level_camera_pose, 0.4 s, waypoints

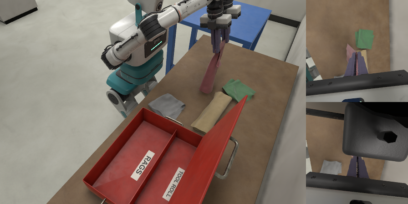R 312 608 851, 22 96 -17, 76 -28 -58, 3. L 377 609 939, 22 96 -17, 77 -28 -57, 6. Base. Camera 904, 0 76 65, 100 -1 0
R578652463522596483576472442003 L594652485522596483577472443006 B500500500

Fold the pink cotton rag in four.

R578652463522596483576472442006 L594652485522596483577472443005
